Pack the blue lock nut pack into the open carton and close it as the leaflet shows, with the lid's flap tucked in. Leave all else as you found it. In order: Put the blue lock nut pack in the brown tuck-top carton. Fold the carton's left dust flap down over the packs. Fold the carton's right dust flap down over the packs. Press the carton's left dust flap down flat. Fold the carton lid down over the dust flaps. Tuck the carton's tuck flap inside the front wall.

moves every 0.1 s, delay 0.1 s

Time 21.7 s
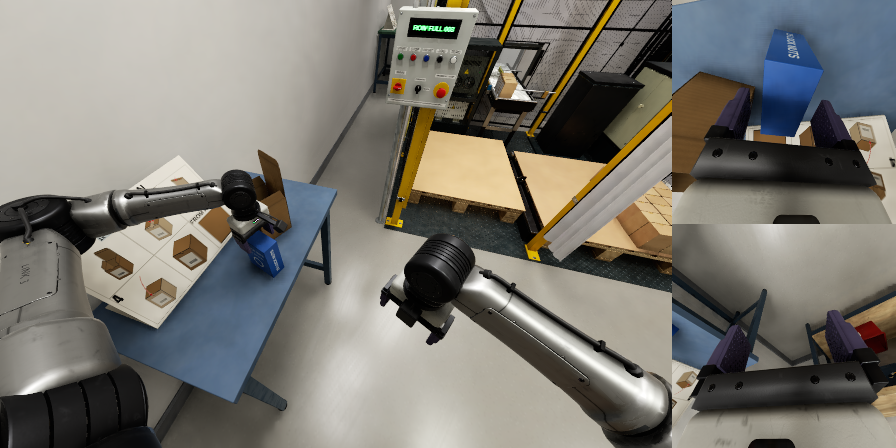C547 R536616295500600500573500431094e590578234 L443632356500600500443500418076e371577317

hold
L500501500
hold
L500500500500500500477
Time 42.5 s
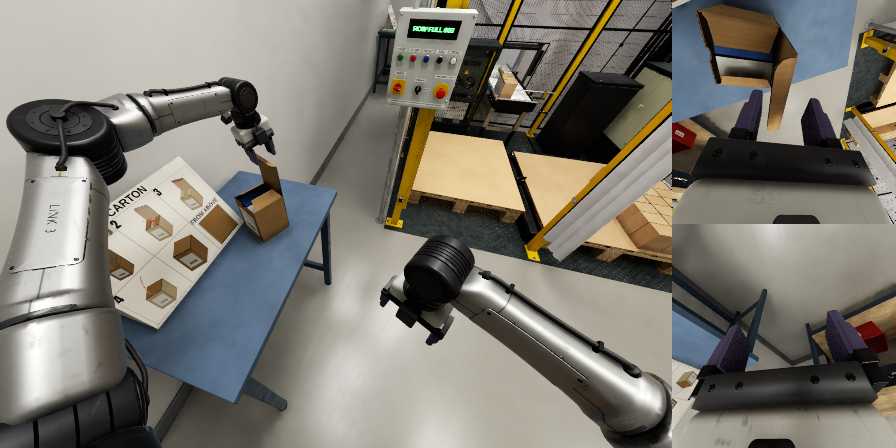C547 R536617295500600500573500431094e590578234 L442598408510599510568486572050e399546331

L480513478497500502500e471518489
L481511480496500503500
L482515482496500504500
L486516485496500503500
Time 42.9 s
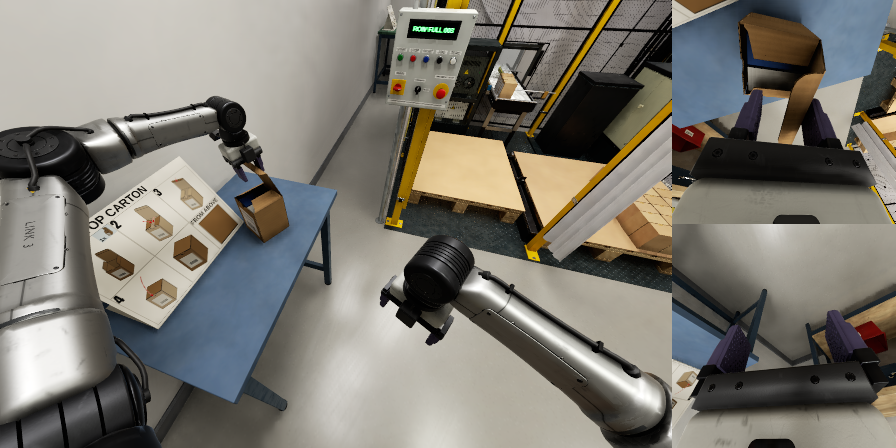C547 R536617295500600500573500431094e590579234 L434606398506600506569491572050e387553327

L488517488497500503500
L491517491497500503500
L492519492497500503500
L494520493
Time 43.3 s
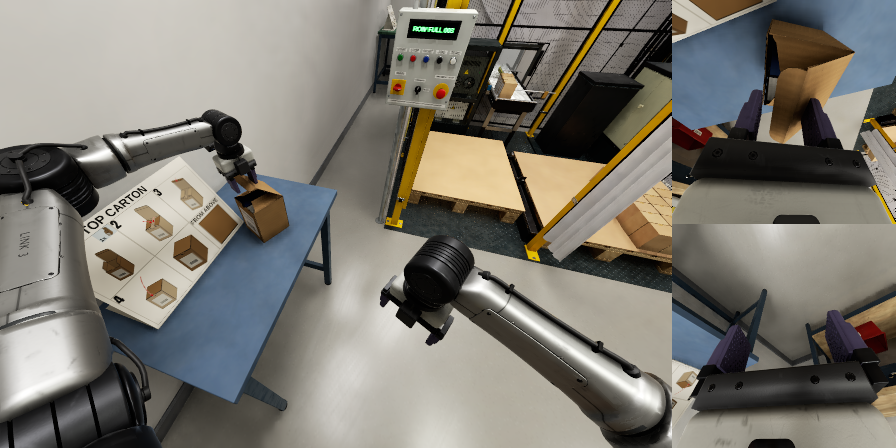C547 R536617295500600500573500431094e590579234 L428613393502600502569497572050e382558325

L496519496
L500516500
L502512502501500499500
hold
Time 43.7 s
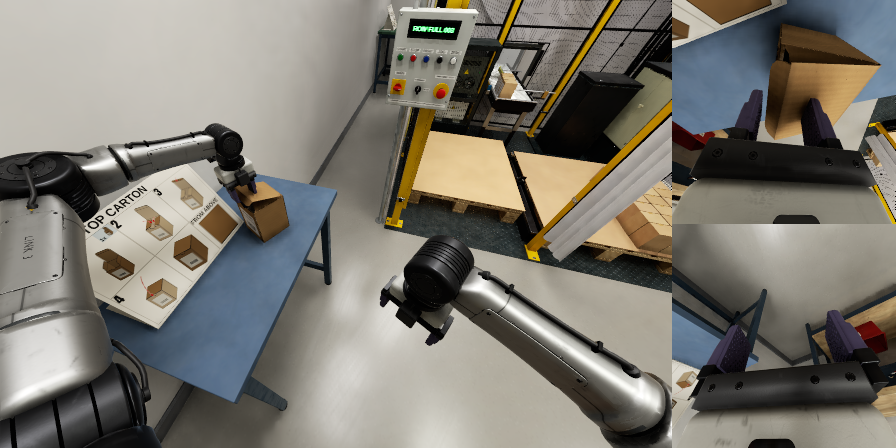C547 R536617295500600500573500431094e590579234 L427621391500600500569499572050e381561325

hold
hold
hold
hold
L502504502506500494497
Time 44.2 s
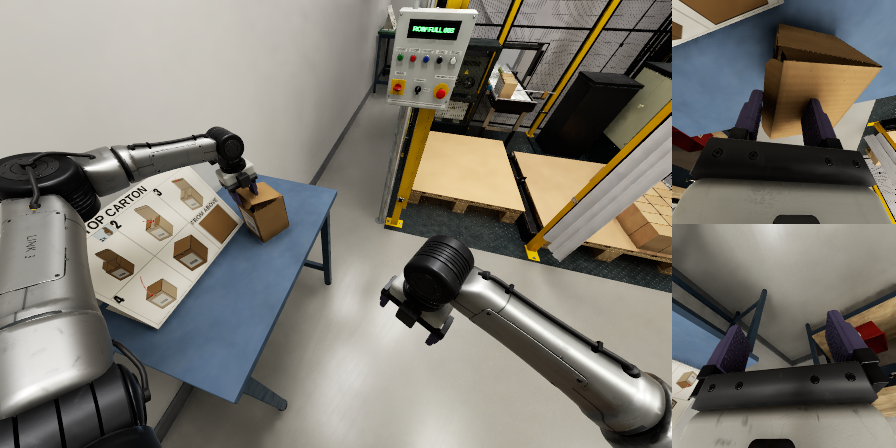C547 R536617295500600500573500431094e590579234 L427622392501600501569498572050e381561325

L504507504511500490500
L503508503509500492500
L503504502505501495500
hold
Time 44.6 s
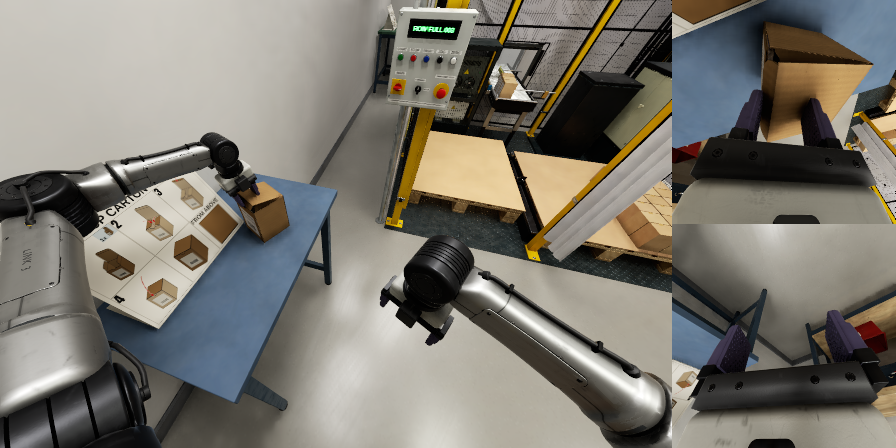C547 R536617295500600500573500431094e590579234 L428624393511599512568484571047e376569321

hold
hold
L500501500500500500492
hold
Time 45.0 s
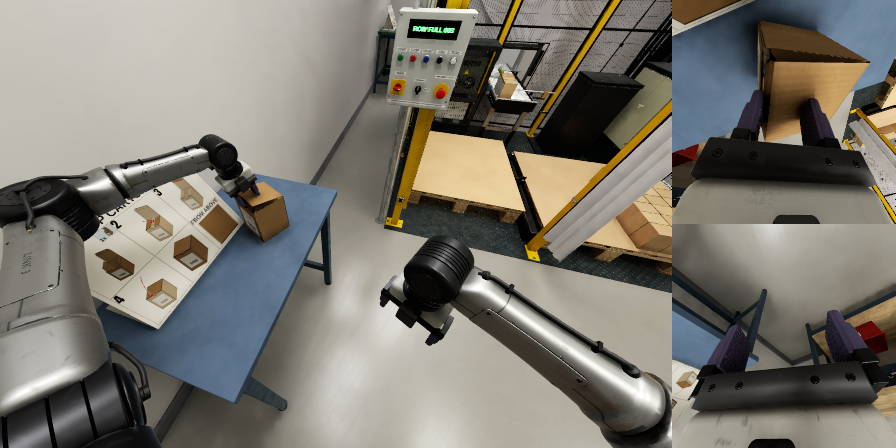C547 R536617295500600500573500431094e590579234 L428624393513598514568481571047e375571321

hold
hold
L500502500500500499500
L500503500502500498500
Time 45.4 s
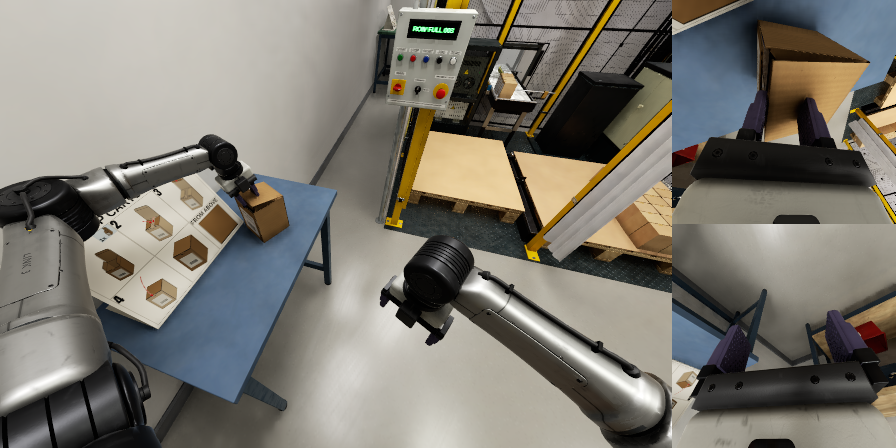C547 R536617295500600500573500431094e590579234 L429624393513598514568481571040e375571321

L500504500503500497500
L500504499502500498500
L499503499498500502505
L498501498492500508500
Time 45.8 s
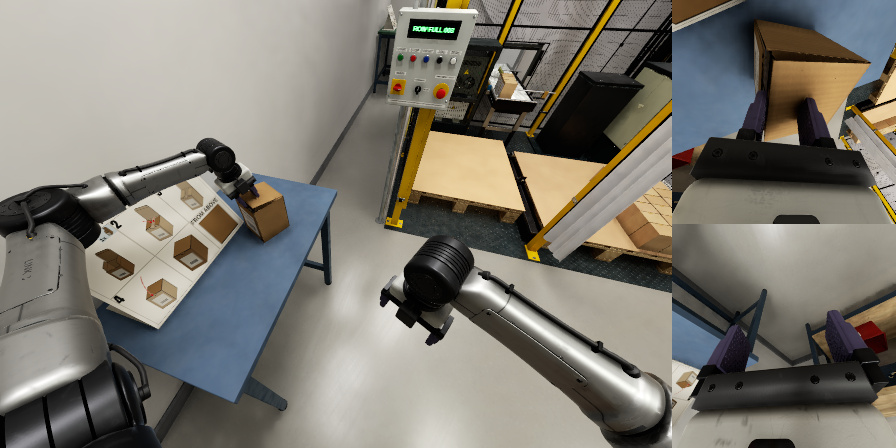C547 R536617295500600500573500431094e590579234 L428626393516597517567477570040e374574320

L498500498489500511500
L499500499491500509500
L500502499493500506500
L500504499495500504500
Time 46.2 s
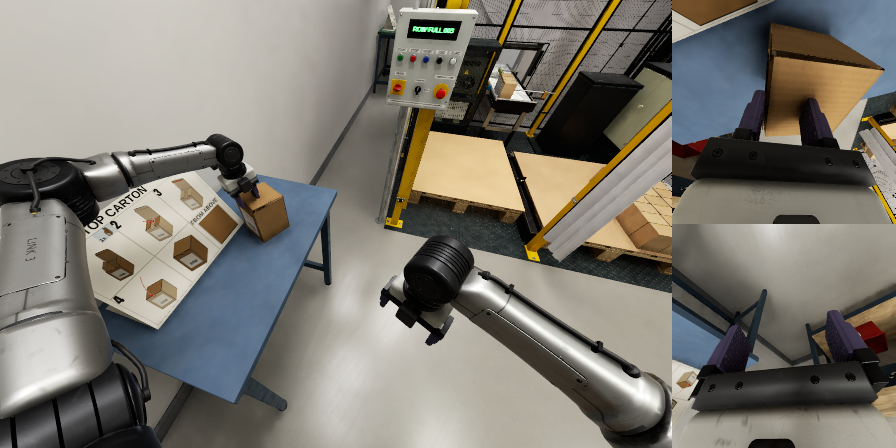C547 R536617295500600500573500431094e590579234 L428626393505600505569493572045e381562324

L500505500497500503500
L500505500
L499505500
L499505500
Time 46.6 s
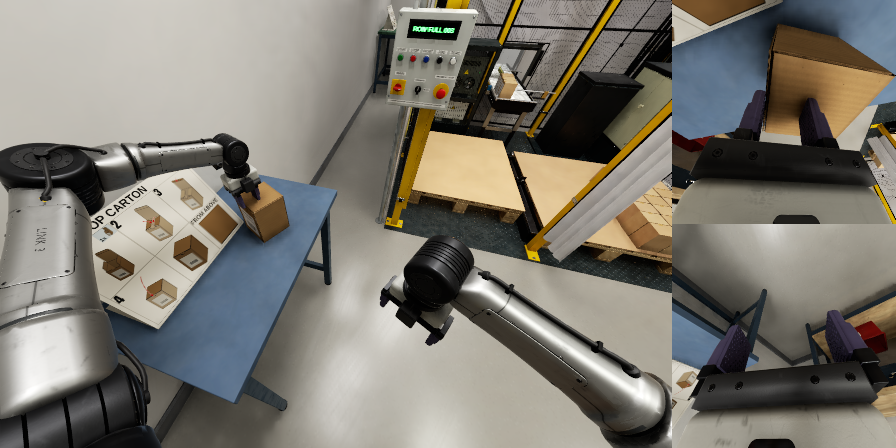C547 R536617295500600500573500431094e590579234 L428627393500600500569500572044e385558327

hold
hold
L499497499500500501503
L499488499500500501540
L499474499500500500540
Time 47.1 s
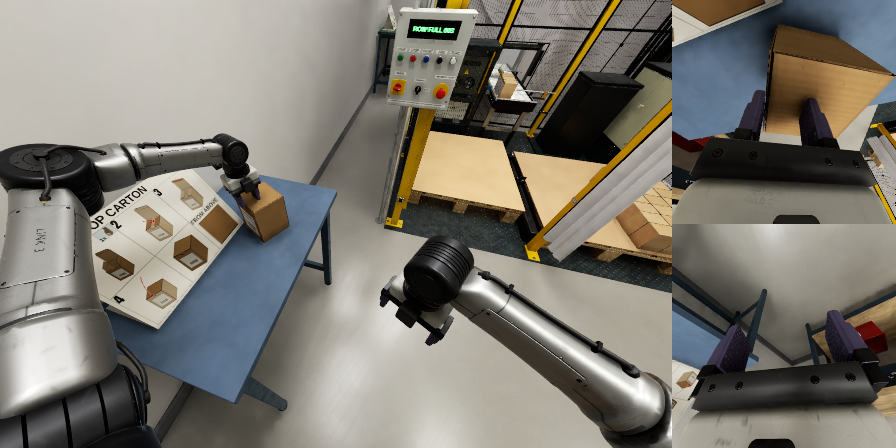C547 R536617295500600500573500431094e590579234 L428626392500600500569500572045e384558326

L498464499500500500540
L497461497500500500540
L497462496500500500540
L497470497500500500540
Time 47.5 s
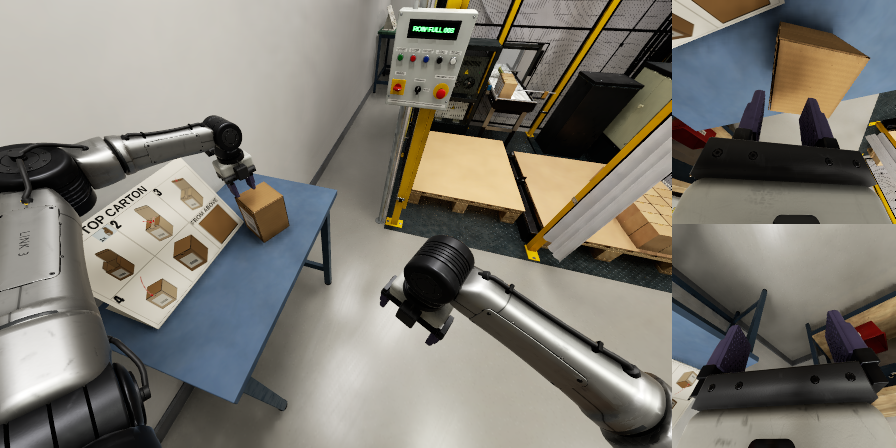C547 R536617295500600500573500431094e590579234 L427611391500600500569500572051e381557323

L498480498500500500539
L499490499
hold
hold
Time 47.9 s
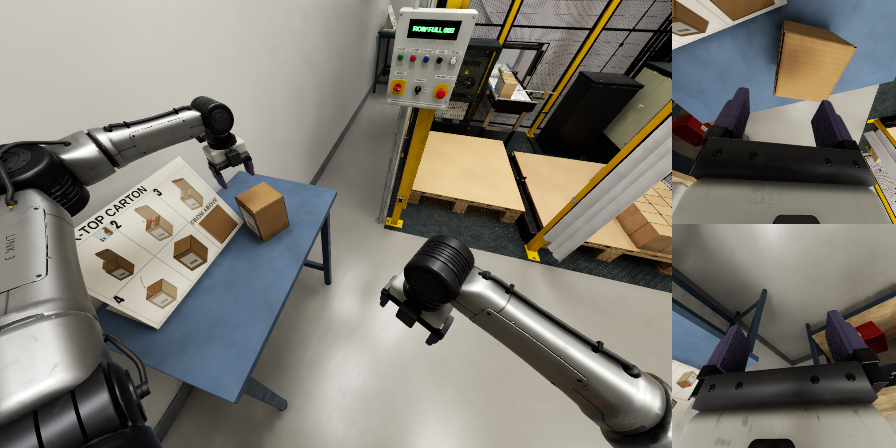C547 R536617295500600500573500431094e590579234 L426603391500600500569499572087e380556323

hold
hold
hold
hold
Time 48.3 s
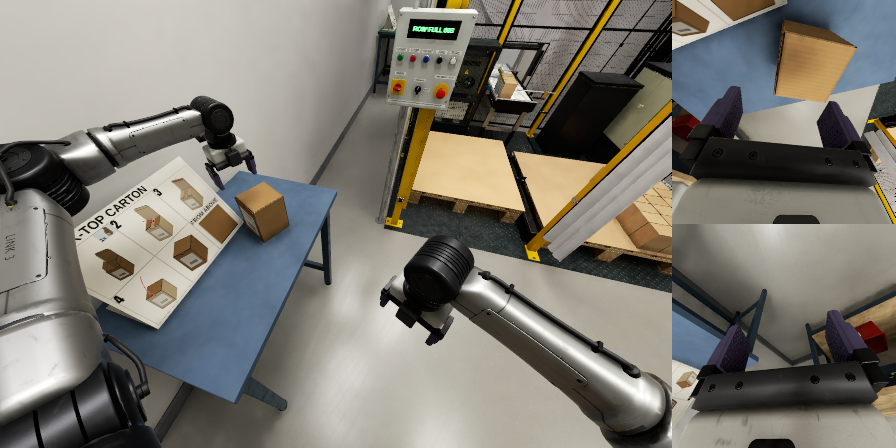C547 R536617295500600500573500431094e590579234 L426603391500600500569499572094e380556323

hold
hold
hold
hold
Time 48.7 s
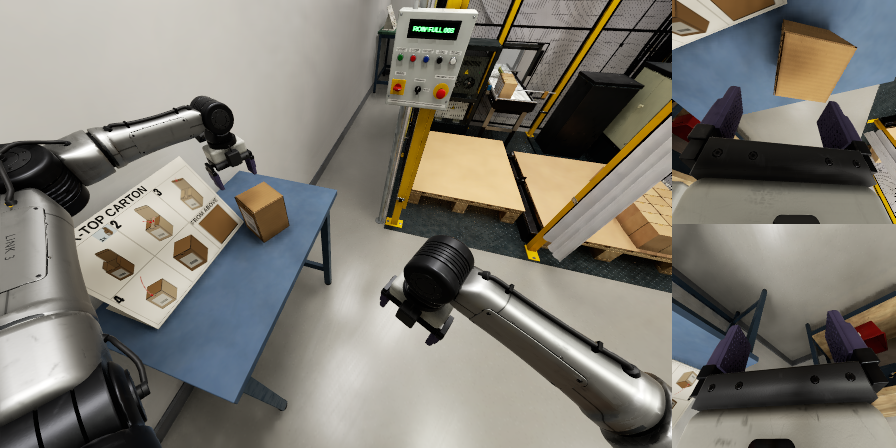C547 R536617295500600500573500431094e590579234 L426603391500600500569499572094e380556323

hold
hold
hold
hold
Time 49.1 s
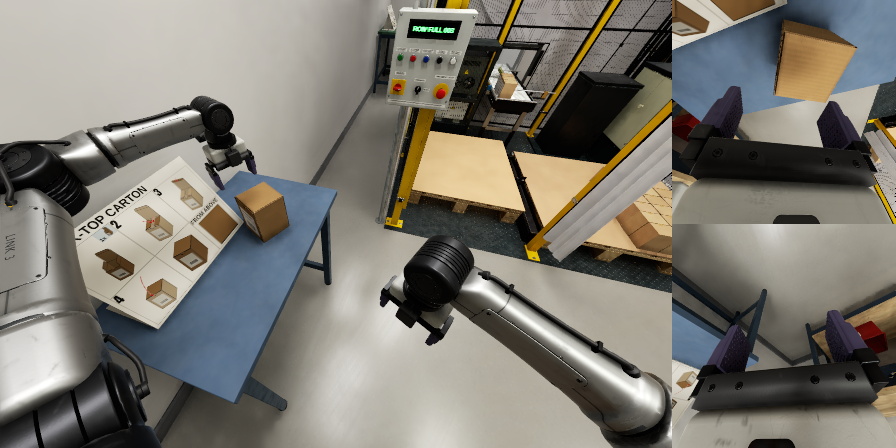C547 R536617295500600500573500431094e590579234 L426603391500600500569499572094e380556323

done
